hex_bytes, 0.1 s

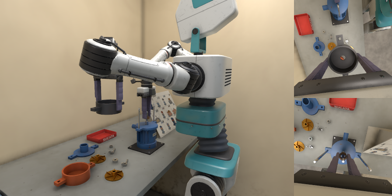R -1 271 1038, 0 100 0, 52 0 85, 31. L -166 165 799, 0 100 0, 84 0 -54, 110. Base. Camera 457, 0 16 99, 100 -1 0

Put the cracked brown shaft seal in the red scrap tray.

8017FE717800800800D6580080080080080080038E800800800
